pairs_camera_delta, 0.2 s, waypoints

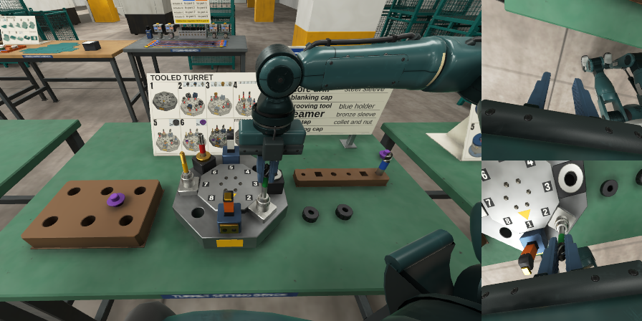R 52 32 430, 0 76 64, 100 -1 1, 11. L -461 170 247, 0 77 64, 100 -1 2, 36. Base. Head -22 40. Camera 505, 0 -76 -64

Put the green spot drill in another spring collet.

R: position x=+0 y=+21 z=+18 rotation rx=-0.2 ry=+0.5 rz=-0.1 grip=-11 | L: position x=+0 y=+0 z=+0 rotation rx=-0.1 ry=+0.2 rz=+0.2 | base forward=+0 left=+0 turn_left=+0.0 | head pan=+0.7 tilt=-0.5
